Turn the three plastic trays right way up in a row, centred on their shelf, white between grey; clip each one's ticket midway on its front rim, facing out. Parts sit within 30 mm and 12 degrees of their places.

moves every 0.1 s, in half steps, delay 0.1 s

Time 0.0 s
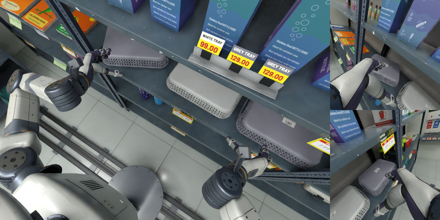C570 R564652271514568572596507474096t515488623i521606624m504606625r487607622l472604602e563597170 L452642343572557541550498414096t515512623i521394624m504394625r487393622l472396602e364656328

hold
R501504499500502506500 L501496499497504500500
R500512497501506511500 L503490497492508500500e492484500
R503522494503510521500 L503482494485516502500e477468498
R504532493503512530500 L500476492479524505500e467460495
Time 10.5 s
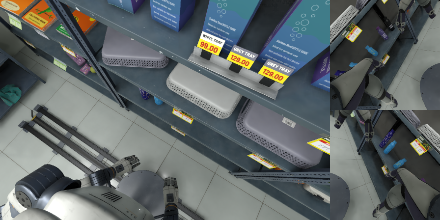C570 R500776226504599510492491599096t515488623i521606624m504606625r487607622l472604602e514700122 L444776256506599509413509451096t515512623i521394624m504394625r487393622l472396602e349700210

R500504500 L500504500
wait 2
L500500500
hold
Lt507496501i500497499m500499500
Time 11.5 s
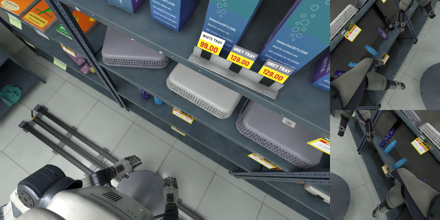C570 R500777226504599510492491599096t515488623i521606624m504606625r487607622l472604602e514702122 L444777256506599509413509451082t564476619i523379617m504378623r486384619l471395602e349702210

Lt486438463i503484485l491484485
Lt480468481i501492491m501491491r498489489l493487487
Ll497495494
Lt492495499i500497497l499497496
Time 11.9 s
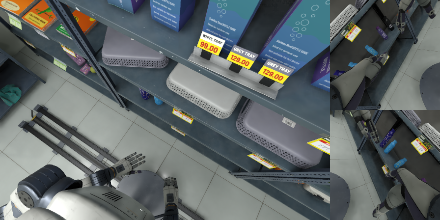C570 R500777226504599510492491599096t515488623i521606624m504606625r487607622l472604602e514702122 L444777256506599509413509451032t562400576i526359600m504348603r483357599l461378587e349702210

L502494513501498499500r500499499
L506482532503496497500
L512466559504492496500t498499499i500499499
L516452581507488495500i500499499
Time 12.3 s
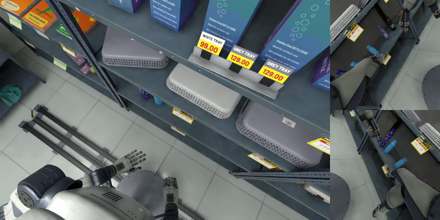C570 R500777226504599510492491599096t515488623i521606624m504606625r487607622l472604602e514702122 L445775260507599510414511450030t556397576i526357598m505347602r482355597l461377585e349703211

L518442594507484495500
L519438598508484494500i500499498
L518438597508484494500
L516438598508484494500
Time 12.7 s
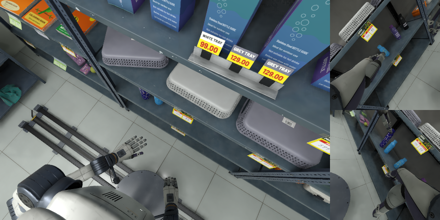C570 R500777226504599510492491599096t515488623i521606624m504606625r487607622l472604602e514702122 L449763279509598516420517442029t555396575i526357598m505347602r482355598l461377585e352708218

L515436597508484494500i500500499
L516434598510484492500i500500499
L515436597510484492500
L515436597508484494500i500499499
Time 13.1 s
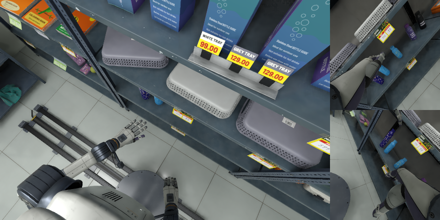C570 R500777226504599510492491599096t515488623i521606624m504606625r487607622l472604602e514702122 L452751298512597522428524435028t555397575i526361602m505347602r482355598l461377585e357715228

L516436595508484494500i501496495
L516434595508484494500
L516436595508484494500
L515434597508486494500
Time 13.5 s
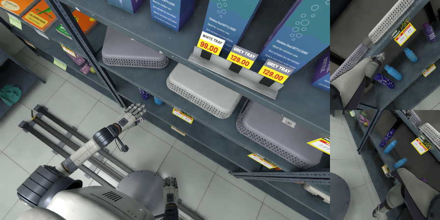C570 R500777226504599510492491599096t515488623i521606624m504606625r487607622l472604602e514702122 L455737318513595529437530429028t555397575i526360601m505347602r482355598l461377585e366722241

L515436597508486494500i500497496
L515438597505486494500
L515440600505484494500
L515442600505484494500
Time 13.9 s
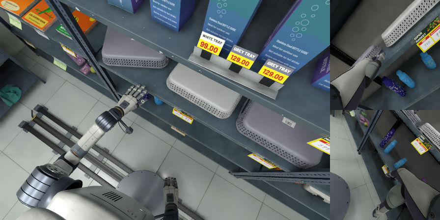C570 R500777226504599510492491599096t515488623i521606624m504606625r487607622l472604602e514702122 L459725338514593534446536424028t555397575i526360601m505347602r482355598l461377585e377725257

L515446603505484494500
L517448604504486496500
L515452605501486496500
L514456610501484496500
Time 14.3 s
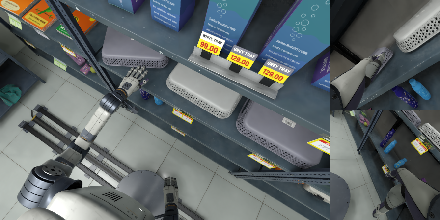C570 R500777226504599510492491599096t515488623i521606624m504606625r487607622l472604602e514702122 L462714359513592538455539420028t555397575i526360601m505347602r482355598l461377585e389724273

L514464610500482497500
L516472614500484497500
L514480615497484497500
L514486615496482499500
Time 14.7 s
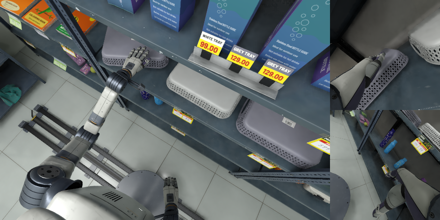C570 R500777226504599510492491599096t515488623i521606624m504606625r487607622l472604602e514702122 L465707381511592538465539415028t555397575i526360601m505347602r482355598l461377585e402717289

L513492617494482500500
L513498620494482500500
L512502618493482499500
L510504620493482499500
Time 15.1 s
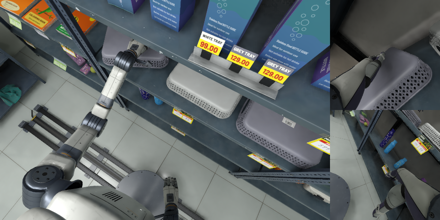C570 R500777226504599510492491599096t515488623i521606624m504606625r487607622l472604602e514702122 L468706408507594533478534409028t555397575i526360601m505347602r482355598l461377585e418701305

L507500606494484500500
L504496582497486500500
L501496550500490500500
L500498521
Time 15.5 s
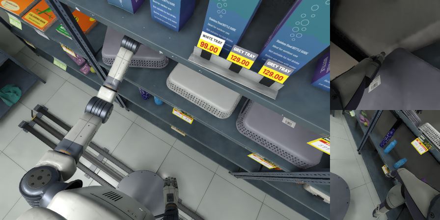C570 R500777226504599510492491599096t515488623i521606624m504606625r487607622l472604602e514702122 L469705424505595530486530406028t555397575i526360601m505347602r482355598l461377585e426686313

hold
hold
hold
L500508500
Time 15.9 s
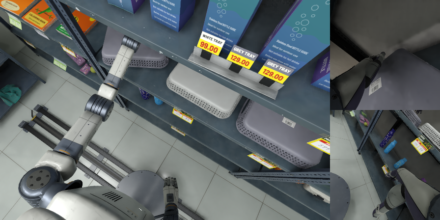C570 R500777226504599510492491599096t515488623i521606624m504606625r487607622l472604602e514702122 L469705425504595531487531406028t555397575i526360601m505347602r482355598l461377585e428683315

L500536500
L500564500
L499570501
L500554506
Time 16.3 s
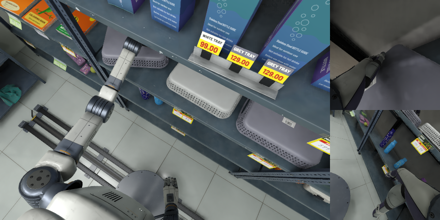C570 R500777226504599510492491599096t515488623i521606624m504606625r487607622l472604602e514702122 L469713425504595531487531406028t555397575i526359601m505347602r482355598l461377585e428684314

L500542508
L500536506
L501526490500502500500i501499498
L500522470497506500500i501499498
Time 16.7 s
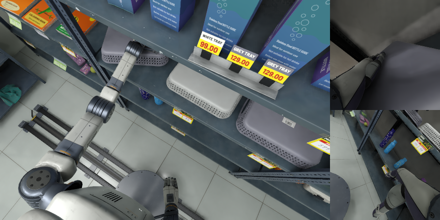C570 R500777226504599510492491599096t515488623i521606624m504606625r487607622l472604602e514702122 L469719426505594532487533406030t555396575i526356597m505346601r482355597l461377585e428684313

L499518445494512500500t499499500i501500499m500501501
L498518425493518502500i502501499
L497516414494520503500t501500500i501504503m499502503
L495516412494520503500i502501500m499503503r500502503l499500500e444564458
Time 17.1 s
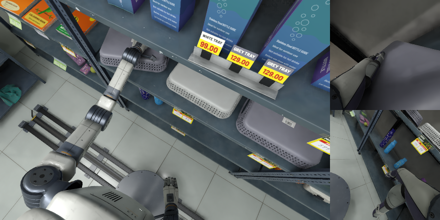C570 R500777226504599510492491599096t515488623i521606624m504606625r487607622l472604602e514702122 L469720416508594532479533408030t555395574i526355596m505345600r482354596l460376585e422697308

L493516413494522503500t502501500i502504502m499503504l500501501
L491516417494522503500t500501500i502501499r500502503
L491516430493518502500t502501501m500503504r500501501
L493516448493514502500t502501501i502501498m500504505
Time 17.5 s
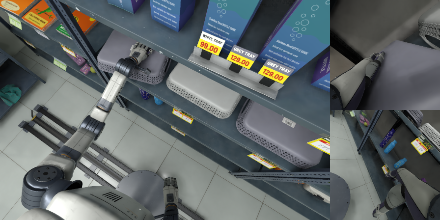C570 R500777226504599510492491599096t515488623i521606624m504606625r487607622l472604602e514702122 L468720398512594532466534412031t554396574i527355594m504344599r482353596l460377585e409710298

L497516470t500500501i501502501m500505505r500503503
Lt501501501i501501500r500503504
Lt502501501i499501503r501502502
Lt503502501r501503503
